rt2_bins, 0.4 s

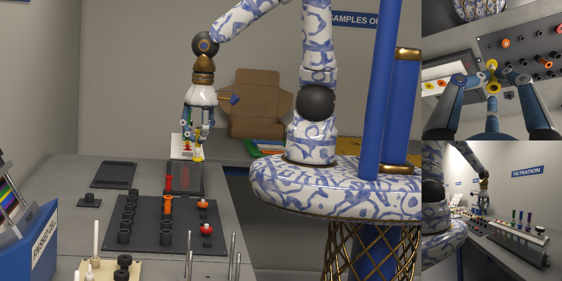R 380 35 187, 0 0 -100, 70 72 0, 8, tips 0 -10 144, 12 6 145, -10 8 145. Base. Camera 450 1570 512, -7 -98 -21, -100 5 7

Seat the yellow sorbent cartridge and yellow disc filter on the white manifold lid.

0 137 55 149 128 128 104 177 128 128 128 128 128 128 128 128 128 128 128 128
